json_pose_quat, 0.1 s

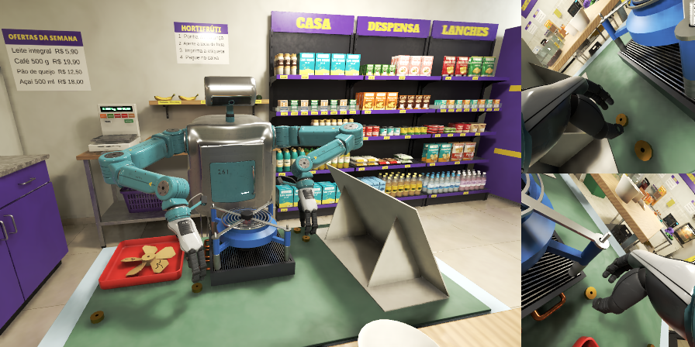R 650 -163 855, -1 0 -100, 95 30 -1, 46, tips 15 16 124, 24 77 125, 6 77 125. L 477 217 843, -1 0 -100, -100 -1 1, 43, tips 15 -18 125, 24 -76 125, 6 -76 125. Base. Camera 1263 -117 1291, -94 20 -28, 21 98 -1
{"right": {"position": [0.650, -0.163, 0.855], "rotation": [0.001, -0.592, -0.806, 0.004], "gripper": 0.046, "thumb": [0.015, 0.016, 0.124], "index": [0.024, 0.077, 0.125], "middle": [0.006, 0.077, 0.125]}, "left": {"position": [0.477, 0.217, 0.843], "rotation": [0.002, 0.710, -0.704, -0.003], "gripper": 0.043, "thumb": [0.015, -0.018, 0.125], "index": [0.024, -0.076, 0.125], "middle": [0.006, -0.076, 0.125]}, "base": [0.000, 0.000, 0.000]}

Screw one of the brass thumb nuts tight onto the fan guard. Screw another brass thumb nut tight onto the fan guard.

{"right": {"position": [0.649, -0.163, 0.831], "rotation": [-0.003, -0.578, -0.816, 0.001], "gripper": 0.047}, "left": {"position": [0.477, 0.218, 0.829], "rotation": [-0.001, 0.732, -0.682, 0.000], "index": [0.024, -0.076, 0.126]}}
